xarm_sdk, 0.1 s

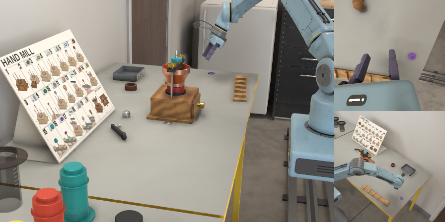R 539 -440 863, 44 18 -88, 38 -93 0, 46. Base. Camera 230 1432 1312, 23 -91 -35, -97 -25 2
arm.set_servo_cartesian([538.7, -439.9, 862.9, -179.9, -28.5, 22.1])
arm.set_gripper_position(538)
base.move(0.0, 0.0, 0.0)

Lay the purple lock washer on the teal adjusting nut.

arm.set_servo_cartesian([534.8, -487.9, 835.8, -180.3, -31.7, 19.4])
base.move(0.0, 0.1, 0.0)
